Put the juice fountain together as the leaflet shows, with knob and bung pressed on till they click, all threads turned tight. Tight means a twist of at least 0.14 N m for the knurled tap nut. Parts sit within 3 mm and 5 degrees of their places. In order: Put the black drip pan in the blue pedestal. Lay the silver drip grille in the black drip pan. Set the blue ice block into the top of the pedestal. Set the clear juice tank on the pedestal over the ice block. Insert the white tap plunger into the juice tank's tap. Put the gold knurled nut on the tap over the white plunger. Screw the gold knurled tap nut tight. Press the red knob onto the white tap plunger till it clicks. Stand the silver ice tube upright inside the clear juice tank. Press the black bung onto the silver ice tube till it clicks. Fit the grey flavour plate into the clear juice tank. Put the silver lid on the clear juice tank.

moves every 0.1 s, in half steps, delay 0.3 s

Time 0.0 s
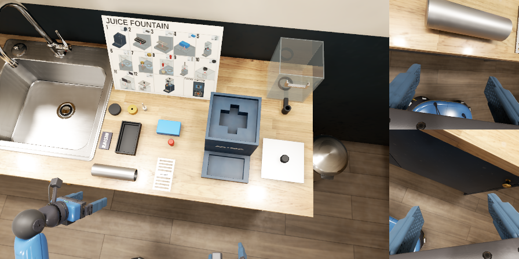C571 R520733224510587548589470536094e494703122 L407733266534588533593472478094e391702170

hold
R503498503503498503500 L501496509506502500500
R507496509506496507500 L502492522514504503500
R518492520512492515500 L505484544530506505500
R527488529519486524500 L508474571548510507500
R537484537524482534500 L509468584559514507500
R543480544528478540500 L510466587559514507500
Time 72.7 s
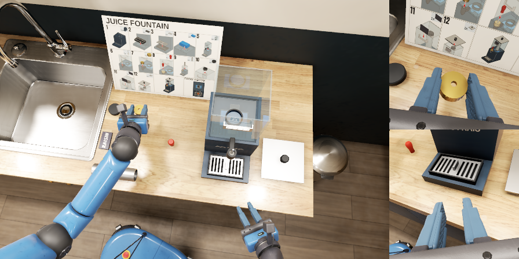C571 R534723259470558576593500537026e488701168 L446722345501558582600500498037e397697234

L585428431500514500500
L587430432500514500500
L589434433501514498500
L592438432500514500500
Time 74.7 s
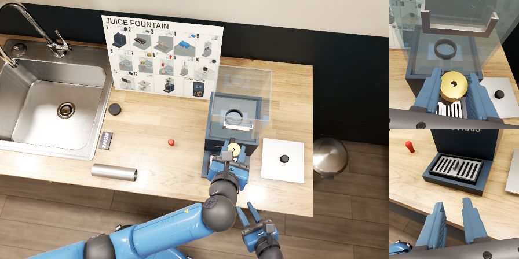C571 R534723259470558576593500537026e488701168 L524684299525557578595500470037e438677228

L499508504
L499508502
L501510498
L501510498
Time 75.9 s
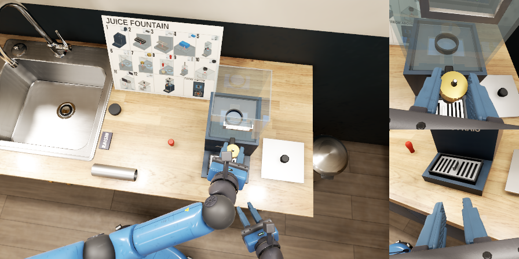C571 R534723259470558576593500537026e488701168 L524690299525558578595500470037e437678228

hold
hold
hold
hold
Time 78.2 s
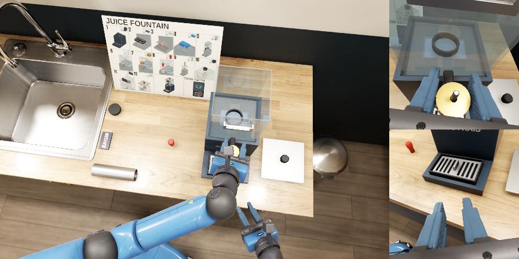C571 R534723259470558576593500537026e487701168 L526696305525557578595499470043e438676231

L485498460
L501498475
L514498490
L519500513
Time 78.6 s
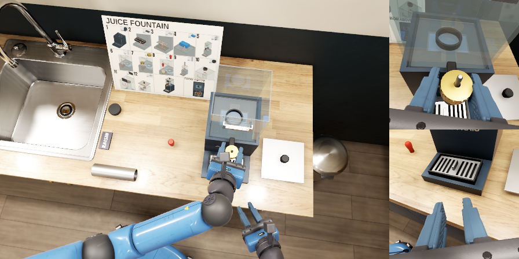C571 R534723259470557576593500537026e488701168 L523696299525557578595499470043e434680228

L516500532
L513500539
L511498538
R500500500 L501500526
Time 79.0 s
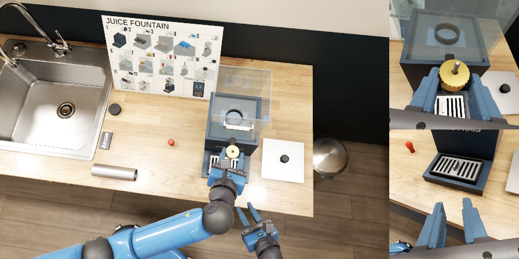C571 R534723259470558576593500537026e487701168 L524696297525557579595500470043e436679227

L491500512
L485500488
L482500468
L481500459
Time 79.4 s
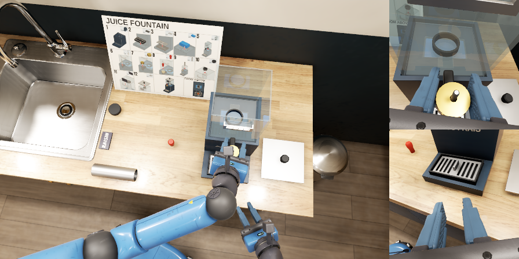C571 R534723259470558576593500537026e487701168 L526696305525557578595499470043e438676230

L484498462
L499498474
L515498488
L519500511
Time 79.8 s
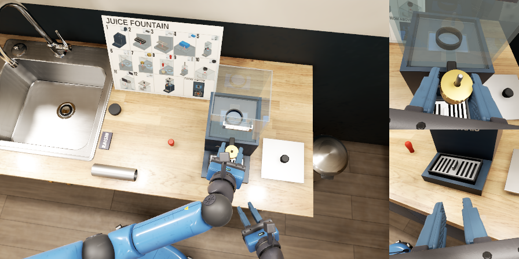C571 R534723259470557576593500537026e488701168 L523696298525557578595499470043e434681227

L516500532
L514500542
L513498541
L501498526
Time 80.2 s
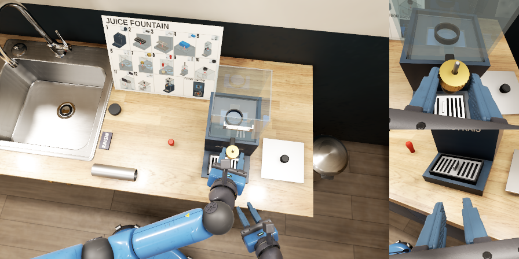C571 R534723259470558576593500537026e487701168 L524696297525557579596500470043e436679227

L490498509
L484502486
L482500468
L480500461
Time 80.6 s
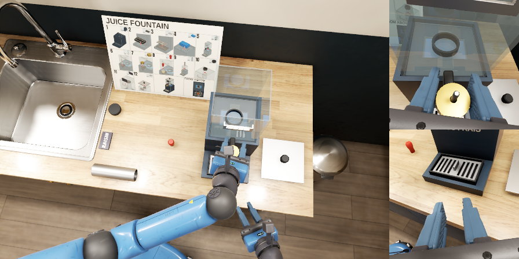C571 R534723259470558576593500537026e487701168 L526696305525557578595499470043e438676231

L484498462
L499498474
L515498488
L519500511
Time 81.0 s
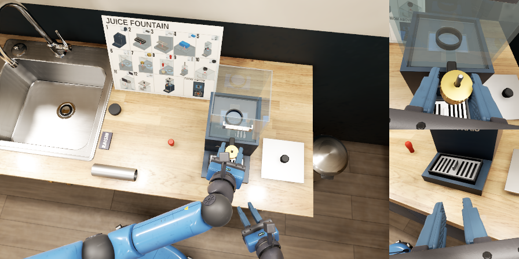C571 R534723259470557576593500537026e488701168 L523696300525557578595499470043e435680228

L516500532
L513500541
L513500541
L501500526
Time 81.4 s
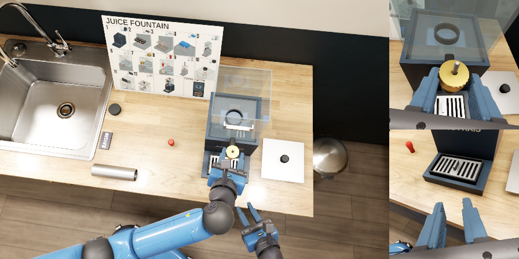C571 R534723259470558576593500537026e487701168 L524696298524557579596500470043e437678228

L490498509
L483500487
L483500470
L480500461
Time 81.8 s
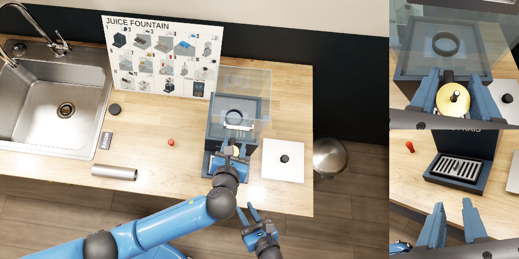C571 R534723259470558576593500537026e487701168 L526696305525557578595499470043e437677230

L480498461
L488500476
L494500493
hold
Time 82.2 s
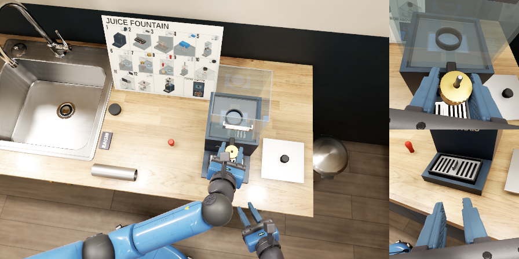C571 R534723259470557576593500537026e488701168 L523696299525557578595499470043e434681226

hold
L504500500499500502500
L513502500
L516500514
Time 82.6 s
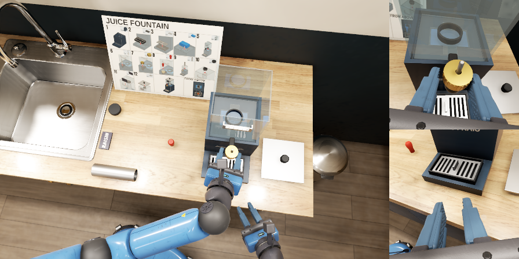C571 R534723259470557576593500537026e487701168 L522696296525557578595499470043e433682226

L513500533
L513500541
L511500538500502500500
L499498525
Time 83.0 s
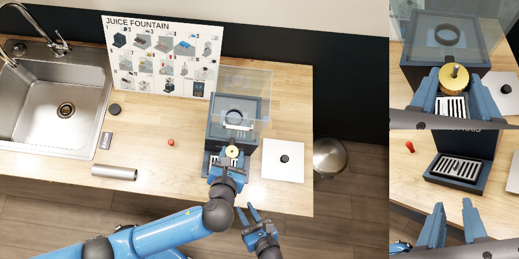C571 R534723259470558576593500537026e487701168 L524696299525557578595500470043e435679227

L488498510
L481500489
L479500471
L476500461
